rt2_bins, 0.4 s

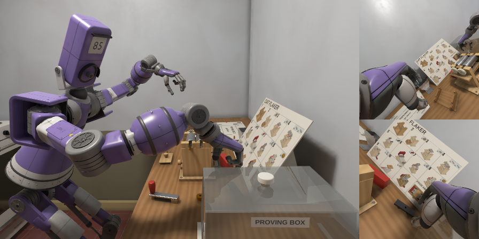R 692 -243 104, 2 1 -100, 96 26 2, 24, tips 15 19 124, 15 74 125, 6 43 74, -10 40 66. L 497 250 303, 31 -10 -94, -89 31 -33, 45, tips 15 -17 124, 24 -77 126, 7 -77 126, -10 -40 66. Base. Camera 604 -874 437, -9 96 -25, 100 8 -6

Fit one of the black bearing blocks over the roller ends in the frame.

0 148 138 106 127 133 124 191 128 128 128 128 128 128 128 128 128 128 128 128 122 183 135 134 147 112 136 128 128 128 128 128 128 128 128 128 128 128 128 128 128 128
